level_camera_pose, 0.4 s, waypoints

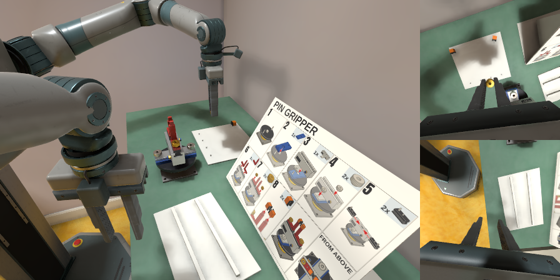R -175 371 258, 0 100 0, 100 0 8, 44. L 2 354 733, 1 100 0, 17 0 -99, 23. Base. Camera 519, -2 55 84, 100 3 0
R456593315500600500600500508044 L500588433501600500517500401023 B500500500

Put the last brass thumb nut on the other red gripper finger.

R456593314 L478582424500600500586500448000
